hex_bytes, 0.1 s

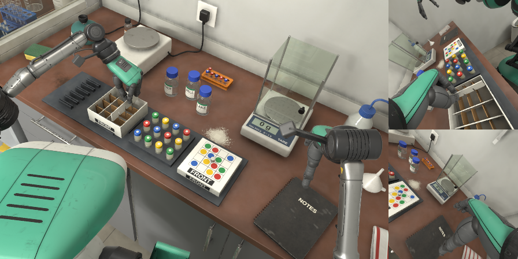R 307 586 429, 1 100 0, 30 0 95, 96, tips 15 -12 123, 21 106 124, 4 106 125, -13 107 122, -28 104 102. L -145 732 741, 2 100 -3, -91 3 42, 0, tips 15 -39 125, 17 -51 125, 7 -44 64, -10 -42 57, -22 -41 52. Base. Camera 1724, 6 76 65, 100 -8 0

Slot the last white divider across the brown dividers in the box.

8008008008008008000008008008008008008008008008008008008008008008007FB80B82A800800800FFF800800800800800800800800800800800800800800800800800800
